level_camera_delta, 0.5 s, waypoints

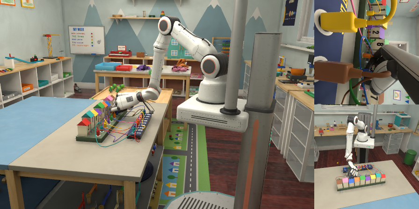R -261 536 1652, -57 59 57, -77 -13 -62, 0, tips 23 53 153, 26 81 156, 9 62 91, -14 58 81, -31 58 74. Base. Camera 1338, 0 28 96, 100 -2 0

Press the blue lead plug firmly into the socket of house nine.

R500506500500500499500t505527484i506473482m500502498r499502498l500500499 B500500500
